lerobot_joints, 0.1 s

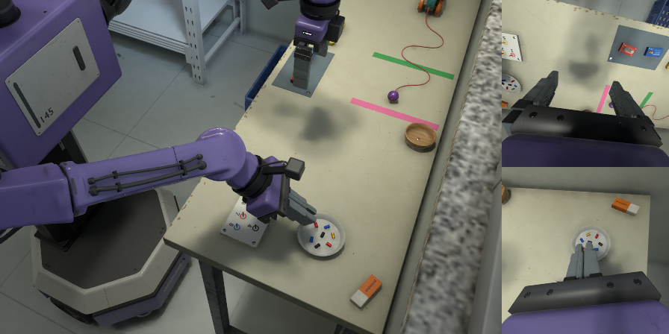R joints 118 21 58 90 64 49 49, 660 -24 57, 66 22 -72, 32 -95 1, 5. L joints 150 14 18 79 5 -91 42, 558 235 156, 0 0 -100, 0 100 0, 94. Torso joints 570. Camera 745 -421 740, -26 53 -81, 90 43 0
{"right_j1.pos": 117.7, "right_j2.pos": 20.5, "right_j3.pos": 58.3, "right_j4.pos": 89.5, "right_j5.pos": 63.6, "right_j6.pos": 48.6, "right_j7.pos": 49.4, "right_grip.pos": 6, "left_j1.pos": 150.3, "left_j2.pos": 14.3, "left_j3.pos": 18.0, "left_j4.pos": 79.0, "left_j5.pos": 5.5, "left_j6.pos": -91.1, "left_j7.pos": 41.7, "left_grip.pos": 100, "t1.pos": 569.6}

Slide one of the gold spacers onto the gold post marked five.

{"right_j1.pos": 114.5, "right_j2.pos": 20.8, "right_j3.pos": 65.3, "right_j4.pos": 78.9, "right_j5.pos": 90.9, "right_j6.pos": 58.3, "right_j7.pos": 1.1, "right_grip.pos": 6, "left_j1.pos": 150.3, "left_j2.pos": 14.3, "left_j3.pos": 18.0, "left_j4.pos": 78.9, "left_j5.pos": 5.4, "left_j6.pos": -91.0, "left_j7.pos": 41.7, "left_grip.pos": 100, "t1.pos": 569.8}
